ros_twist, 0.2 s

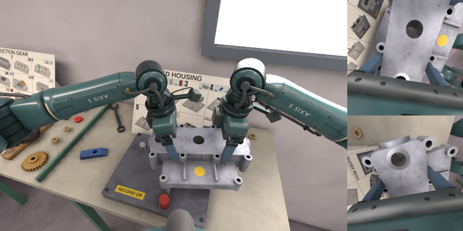R 433 -125 1056, 0 7 -100, -100 4 0, 96. L 435 9 1054, 0 -24 -97, -100 -2 0, 96. Base. Head 2 41. Camera 117 2 1434, 75 2 -66, 3 -100 0

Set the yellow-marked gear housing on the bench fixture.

right_twist: {linear: {x: 0.000, y: 0.000, z: 0.000}, angular: {x: 0.00, y: 0.00, z: 0.00}}
right_gripper: {position: 0.086}
left_twist: {linear: {x: 0.000, y: 0.000, z: 0.000}, angular: {x: 0.00, y: 0.00, z: 0.00}}
left_gripper: {position: 0.086}
cmd_vel: {linear: {x: 0.065, y: 0.166}, angular: {z: -0.20}}
head: {pan: 0.00, tilt: 0.00}
